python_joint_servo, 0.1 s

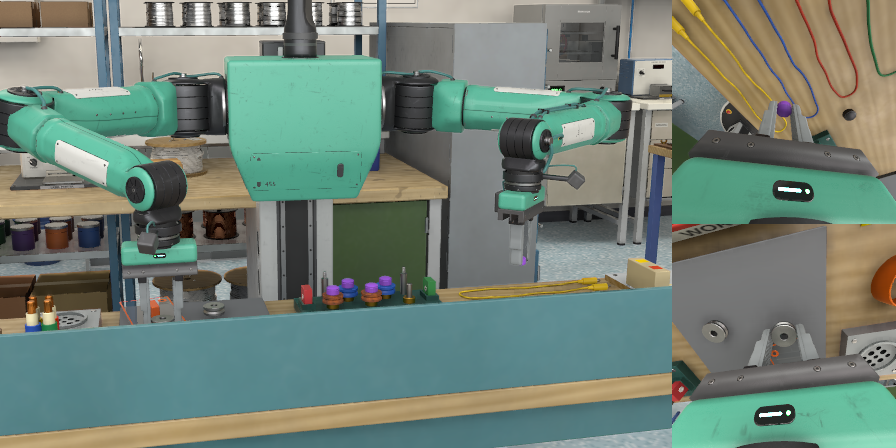R joints 93 46 -104 90 -88 78 -140, 645 -288 48, 0 0 -100, 6 -100 0, 35. L joints 85 64 -87 113 87 -89 99, 526 333 89, 1 0 -100, 76 -64 1, 21. Torso joints 638. Base. Camera 1965 -222 500, -96 15 -23, 15 99 0
right.servo_j([1.628, 0.800, -1.809, 1.569, -1.535, 1.369, -2.438])
right.gripper.move(0.035)
left.servo_j([1.486, 1.116, -1.519, 1.979, 1.517, -1.555, 1.733])
left.gripper.move(0.021)
torso.move(0.638)
base.move(0.000, 0.000, 0.000)

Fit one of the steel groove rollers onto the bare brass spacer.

right.servo_j([1.680, 0.781, -1.788, 1.603, -1.501, 1.425, -2.390])
right.gripper.move(0.025)
left.servo_j([1.485, 1.116, -1.525, 1.978, 1.515, -1.549, 1.732])
left.gripper.move(0.000)
torso.move(0.641)
